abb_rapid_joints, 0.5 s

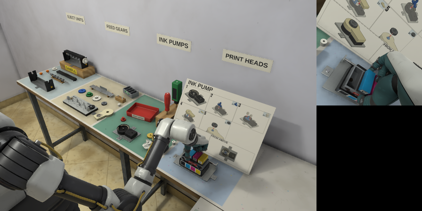R joints 28 26 97 22 -86 7, 556 -384 76, 0 0 -100, 100 -9 0, 35, tips 15 12 125, 15 80 125, 6 44 74, -10 40 66, -21 39 59. Torso joints 343. Base. Camera -116 -680 803, 68 48 -55, 56 -83 -2
MoveAbsJ [28.4,26.1,96.7,22.5,-85.6,7.3], vmax, fine, tool0;
g_MoveTo 34.5;
Set_thumb [15.0,12.4,124.7];
Set_index [15.2,80.1,125.4];
Set_middle [6.1,43.7,74.1];
Set_ring [-10.1,40.3,66.1];
Set_little [-21.3,39.2,59.2];
Set_torso [343.1];
Set_base [0.0,0.0,0.0];

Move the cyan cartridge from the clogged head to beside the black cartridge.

g_MoveTo 10.6;
Set_thumb [16.8,38.5,119.4];
Set_index [17.9,52.9,119.1];
Set_middle [6.1,43.7,72.1];
Set_ring [-10.1,40.3,64.1];
Set_little [-21.3,39.2,57.2];
Set_base [-0.1,0.1,0.0];
